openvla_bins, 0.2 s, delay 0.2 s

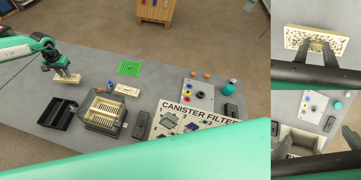R 384 -248 371, 0 56 83, 98 -16 11, 110. L -393 -85 710, 0 57 82, -100 -6 4, 31. Base. Camera 633, 0 -56 -83

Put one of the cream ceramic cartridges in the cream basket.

128 128 128 128 128 128 255 155 129 92 127 131 133 51 128 128 128
